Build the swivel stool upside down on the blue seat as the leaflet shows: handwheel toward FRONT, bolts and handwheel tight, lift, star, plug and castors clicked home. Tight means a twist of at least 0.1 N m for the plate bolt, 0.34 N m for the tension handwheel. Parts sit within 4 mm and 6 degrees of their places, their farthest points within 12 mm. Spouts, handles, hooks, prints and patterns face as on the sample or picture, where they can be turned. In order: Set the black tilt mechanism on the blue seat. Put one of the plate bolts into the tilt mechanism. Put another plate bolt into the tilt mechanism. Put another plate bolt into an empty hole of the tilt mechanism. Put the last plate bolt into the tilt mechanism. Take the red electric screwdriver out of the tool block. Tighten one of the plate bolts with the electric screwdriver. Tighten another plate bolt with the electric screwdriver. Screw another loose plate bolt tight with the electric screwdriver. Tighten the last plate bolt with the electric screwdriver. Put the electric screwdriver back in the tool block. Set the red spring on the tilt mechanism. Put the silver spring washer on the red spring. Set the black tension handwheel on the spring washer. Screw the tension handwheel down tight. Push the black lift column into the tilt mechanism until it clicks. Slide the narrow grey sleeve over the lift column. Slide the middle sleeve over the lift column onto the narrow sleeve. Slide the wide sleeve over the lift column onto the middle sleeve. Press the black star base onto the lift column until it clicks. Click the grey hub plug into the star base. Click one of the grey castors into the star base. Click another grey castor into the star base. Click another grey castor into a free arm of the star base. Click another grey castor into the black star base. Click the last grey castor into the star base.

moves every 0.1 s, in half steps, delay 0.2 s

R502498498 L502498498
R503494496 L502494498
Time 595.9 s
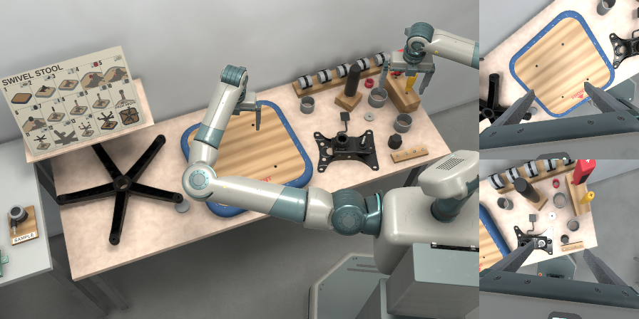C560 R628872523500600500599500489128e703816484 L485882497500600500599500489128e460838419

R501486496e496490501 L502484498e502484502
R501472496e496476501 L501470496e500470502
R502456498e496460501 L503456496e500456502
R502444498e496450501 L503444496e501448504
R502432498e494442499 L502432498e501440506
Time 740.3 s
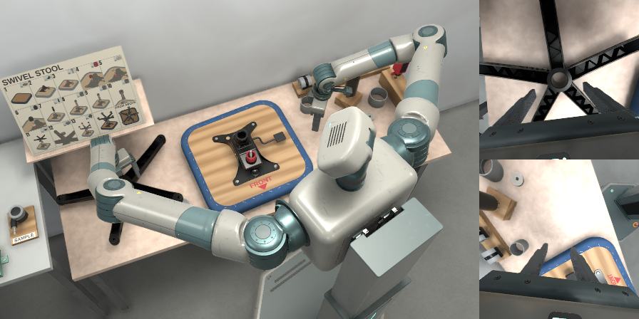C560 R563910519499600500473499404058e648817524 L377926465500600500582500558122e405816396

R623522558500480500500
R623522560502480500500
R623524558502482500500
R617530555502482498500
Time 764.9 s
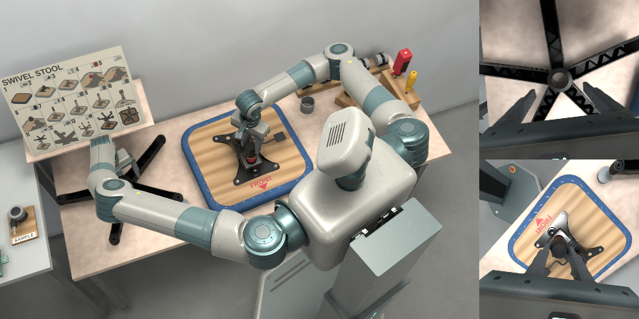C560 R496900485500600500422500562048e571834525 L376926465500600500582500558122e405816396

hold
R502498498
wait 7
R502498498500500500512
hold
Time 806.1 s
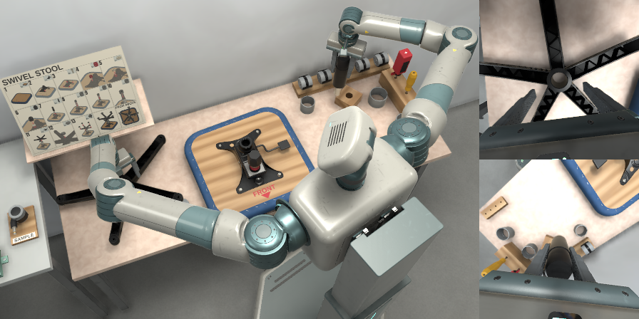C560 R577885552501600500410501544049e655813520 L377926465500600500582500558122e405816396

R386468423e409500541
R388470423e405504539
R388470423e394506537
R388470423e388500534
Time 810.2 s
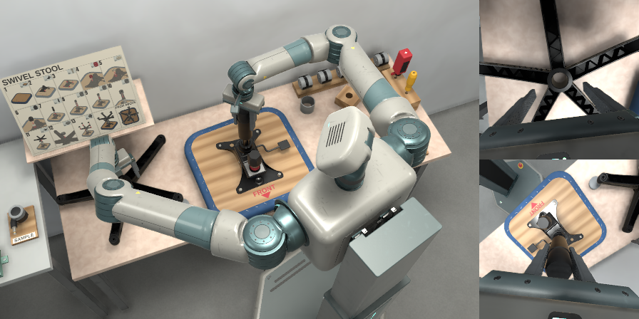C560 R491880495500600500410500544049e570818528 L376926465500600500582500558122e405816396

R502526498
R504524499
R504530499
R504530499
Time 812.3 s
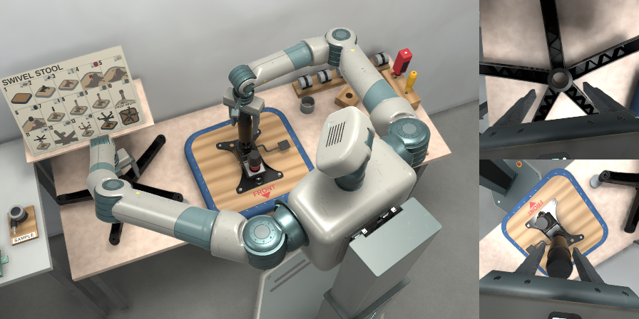C560 R491882495499600500410499544070e571820528 L376926465500600500582500558122e405816396

R502454500
R502436498
R505426497
R504418499
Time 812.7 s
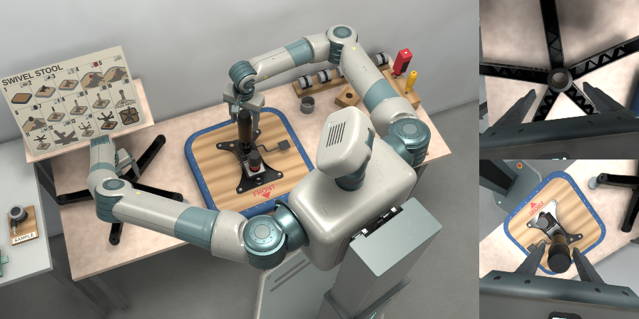C560 R491876496499600500410499544070e570816528 L376926465500600500582500558122e405816396

R504416501
R507422505500498498500e494444501
R515430510502494498500e506434503 Le503510507
R531446525505488497500e525430508
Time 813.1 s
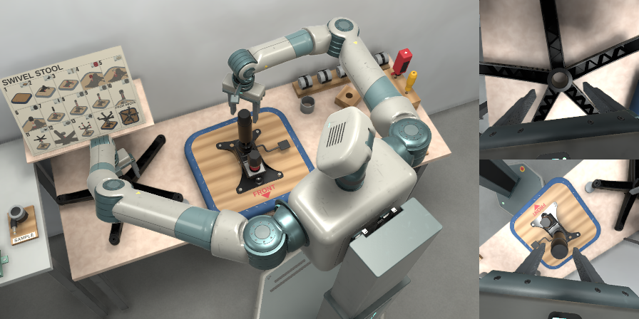C560 R492862496499600500410499544070e570807529 L376926465500600500582500558122e405816396

R547462541508480497500
R564490560513472496500
R575514571517464494500
R578538576519460495500
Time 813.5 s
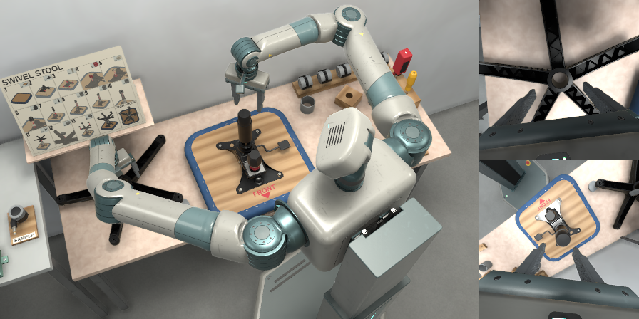C560 R498855502501600504406499534070e576798531 L376926465500600500582500558122e405816396

R576554574521460495506
R571568569521460497500
R567576566523460497500
R564580564522458499500
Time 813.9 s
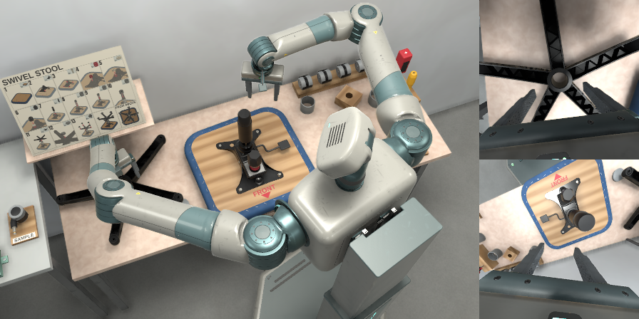C560 R511863515501599516401499511076e590801534 L376926465500600500582500558122e405816396

R564582562522458499500e583540502
R562582562520458501500e593536499
R562582562520460503500e594540493
R560582563521460505500e603542489
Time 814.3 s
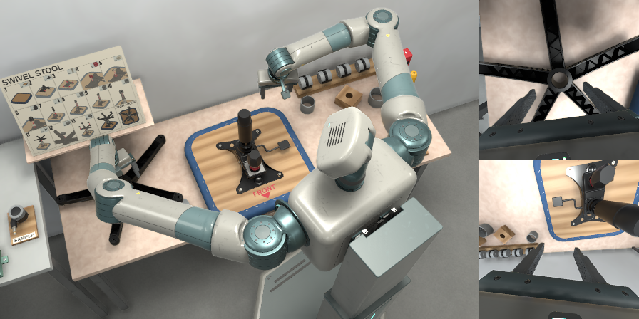C560 R521878526496596529401500485076e605808534 L376926465500600500582500558122e405816396

R560582561521460507500e606542483
R558582561521458509500e608538477
R558582559519458509500e607534473
R558580559519458511500
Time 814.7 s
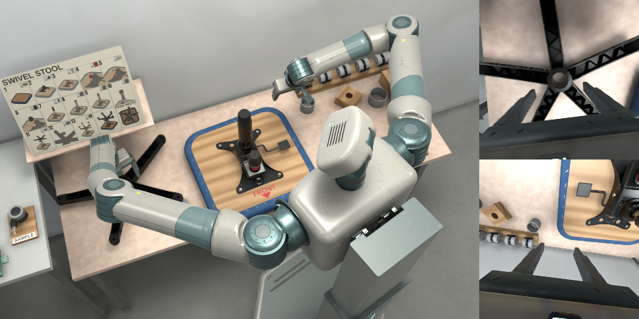C560 R531892538484591537408500462076e623815532 L377926465500600500582500558122e405816396

R558580559519460511500
R556580559518460513500
R556580557518460515500
R555580554516460514500e574518462
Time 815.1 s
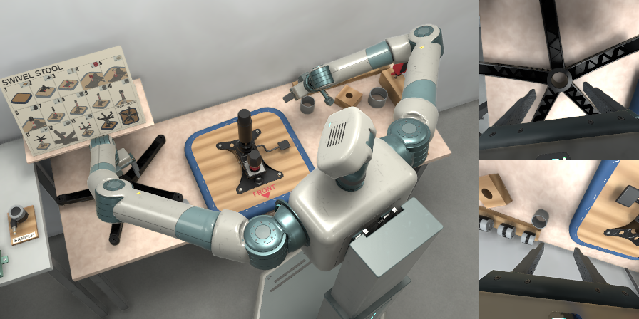C560 R541907548469586541420500440076e642820526 L377926465500600500582500558122e405816396

R551576550514462514500e557516468
R542566543510468512500e538514477
R532556531509476509500e525522481
R519538519505486507500e512524488
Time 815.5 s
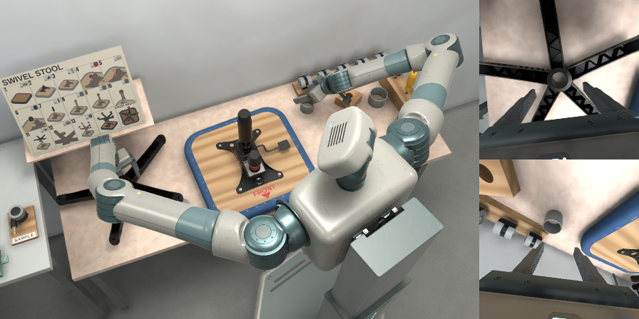C560 R550921557453579539436500423076e653823520 L377926465500600500582500558122e405816396

R511524508503492505500e505524491
hold
hold
hold
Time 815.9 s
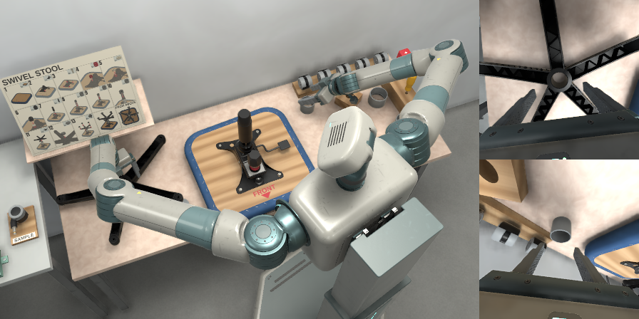C560 R552926560448577538441500419076e656827517 L377926465500600500582500558122e405816396

hold
hold
hold
R496498497
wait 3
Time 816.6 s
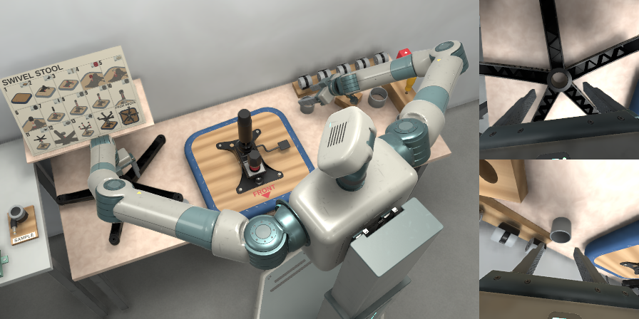C560 R552926560448576538441500419076e656827517 L377926465500600500582500558122e405816396

hold
R500504498
R500514498
R500536498500502500500
R500554500e487554490
R500564500e486566486
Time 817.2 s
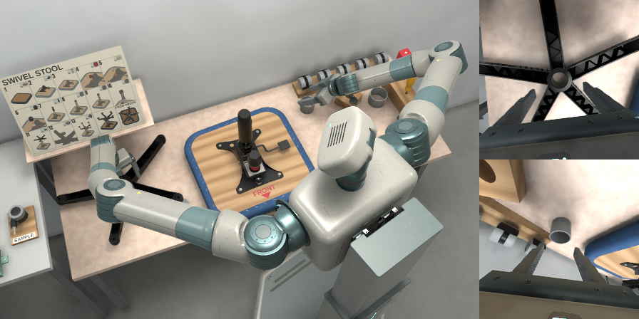C560 R552928560448577538441500419076e655829517 L377926465500600500582500558122e405816396

R502566498e488566482
R502550498e490550486
R502530498e494536489
R500512498
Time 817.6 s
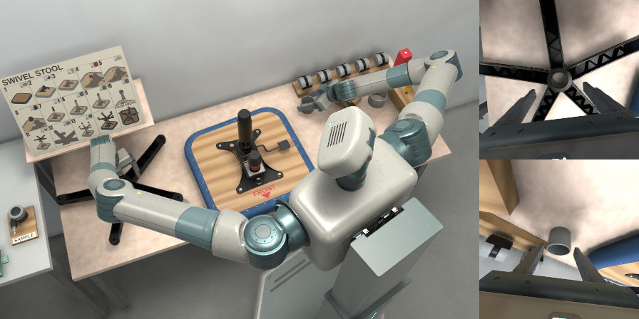C560 R552939560448577538441500419076e653839515 L377926465500600500582500558122e405816396

hold
hold
hold
R500498498500500500477
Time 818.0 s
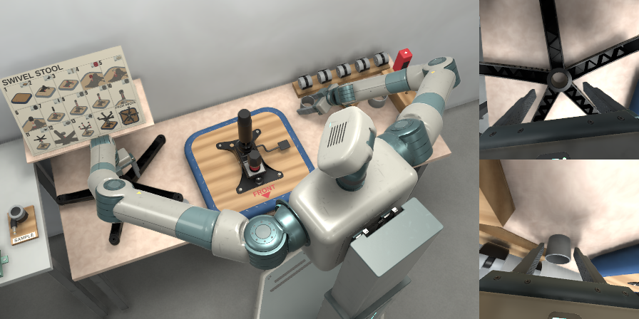C560 R552942560448577538441500420076e653841514 L377926465500600500582500558122e405816396

hold
hold
hold
hold
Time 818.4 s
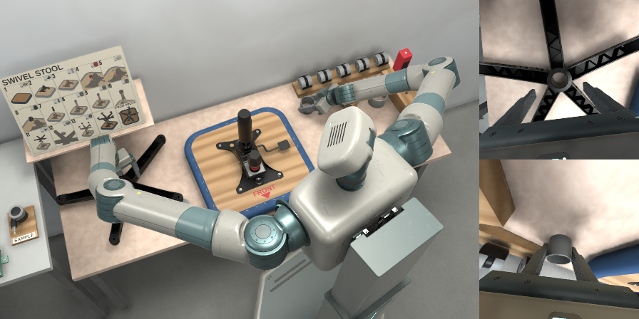C560 R552942560448577538441500420057e653841514 L377926465500600500582500558122e405816396

R500498498500500500496
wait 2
R500494498
R500490498
R502482498e505502497
R500476498
R495464491500496500500
R486452484502492500500
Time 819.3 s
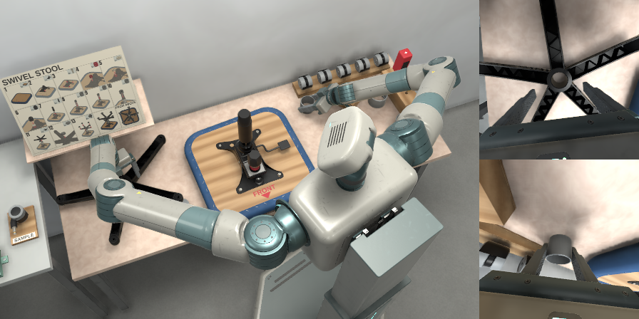C560 R552940560448577538441500420057e655841513 L377926465500600500582500558122e405816396

R472434472500484500500
R460418458500476500500
R447404446500470500500
R439396435500464500500
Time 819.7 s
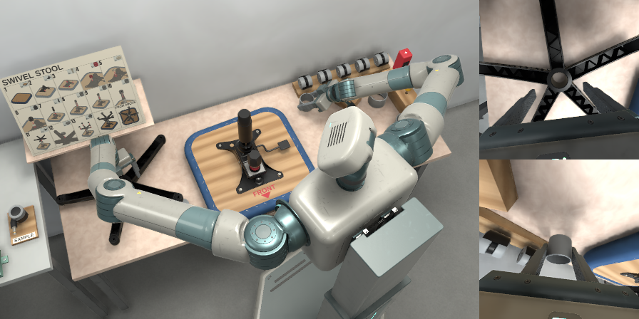C560 R549932557446576535446500416057e656835514 L377926465500600500582500558122e405816396

R433390430500462500500e484438528
R433388430500460500500
R433388430498460500500
R434388428498460500500
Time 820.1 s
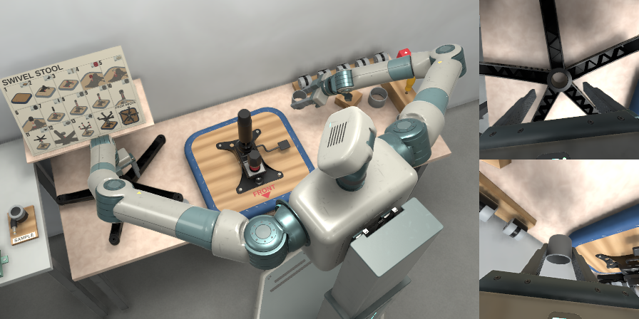C560 R538914547440576524464501407057e655825518 L377926465500600500582500558122e405816396

R434388428498460500500
R436388428500460500500e459448528
R436388428500460500500e451448529
R436388428500460500500e449448529
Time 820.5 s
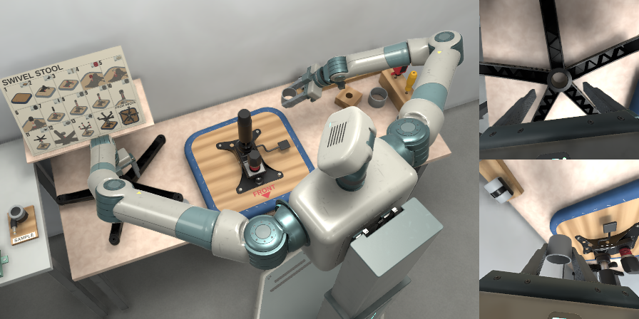C560 R527895535437577509487500401057e650816523 L377926465500600500582500558122e405816396

R436388428500460500500e443454528
R436388428500460502500e437452527
R436388428500460502500e431458526
R438390428498460500500e425458528
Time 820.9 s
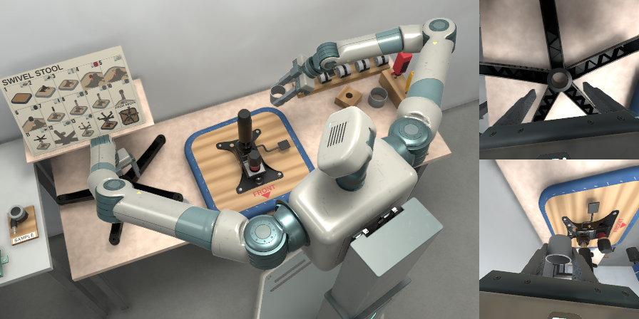C560 R515876523436577494511501401057e641808527 L377926465500600500582500558122e405816396

R434402424498460500500e413464526 Le503504508
R431418421500462500500e402470524
R425448416500462500500e396482521
R425474416500466502500e392494519
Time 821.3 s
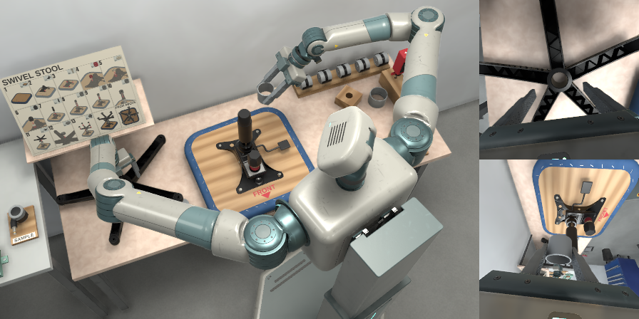C560 R504858510440577478534500406057e627800532 L376926465500600500582500558122e405816396

R436498428500472502500
R449506444500480502500
R473514466500488500500
R488512482
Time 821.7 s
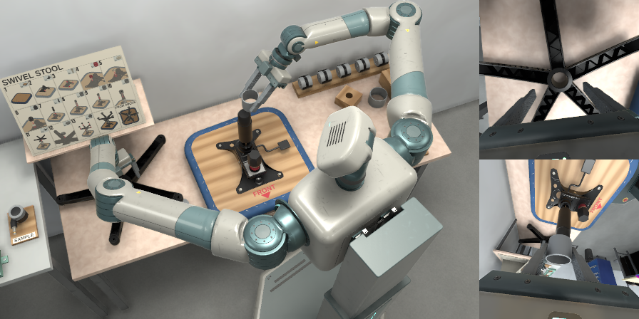C560 R491853497445577467552500414057e611800534 L376926465500600500582500558122e405815396

hold
hold
hold
hold
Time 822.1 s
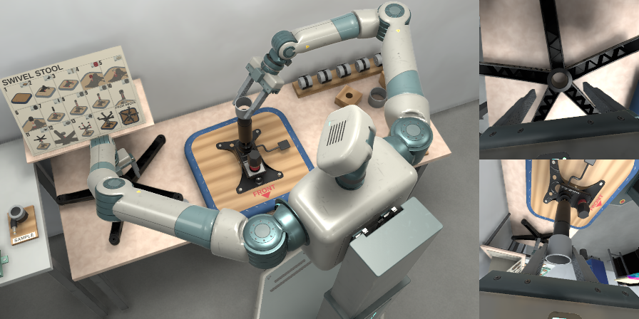C560 R489855494447577465555500417057e608801534 L376926465500600500582500558122e405816396

hold
hold
R504500501
hold
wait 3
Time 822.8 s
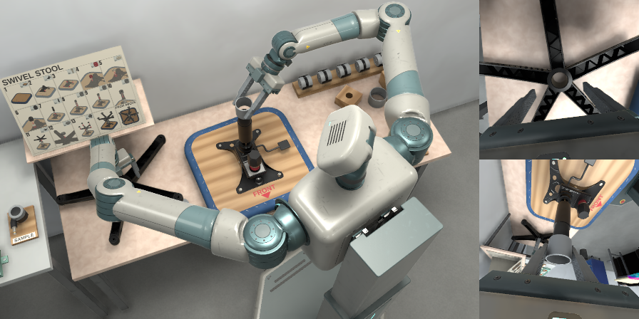C560 R489856494447577465555500416057e609801534 L376926465500600500582500558122e405816396

hold
R502502498500498502500
R501508496
R503522496
R502536498
R502546498
R502550500
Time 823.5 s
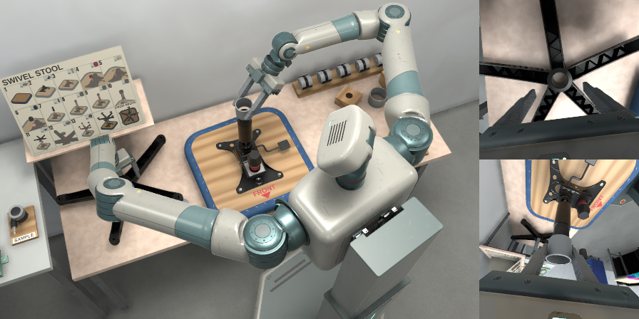C560 R489858494446576464556500417057e609803534 L376926465500600500582500558122e405816396

R502552498
R502556498
R502564498
R502574498e490538497
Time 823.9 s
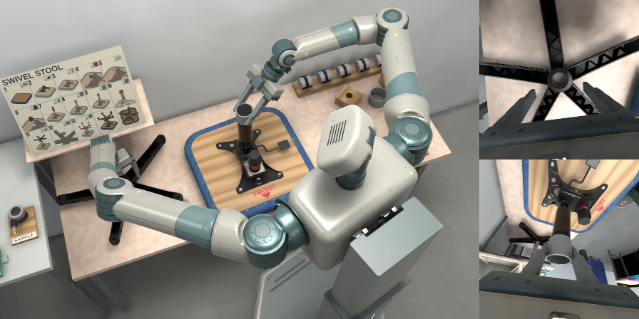C560 R489867494446576464556500417057e608809534 L376926465500600500582500558122e405816396

R502582498
R502588498
R502588498
R502590498
